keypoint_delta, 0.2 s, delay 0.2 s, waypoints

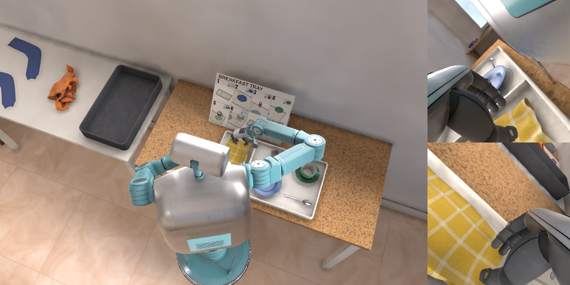R 71 1789 910, 7 100 -3, -93 8 37, 35, tips 15 22 124, 21 72 126, 4 71 125. L 0 1790 730, 24 97 -10, -90 26 35, 34, tips 15 -22 124, 21 -71 125, 4 -72 125. Base. Camera 1847, -4 89 45, 100 4 0

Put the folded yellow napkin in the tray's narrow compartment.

R486497502504498499513501495t500499500i500500500m500500500 L500496507485501504494504501t500500501i501500500m500500500 B500500500
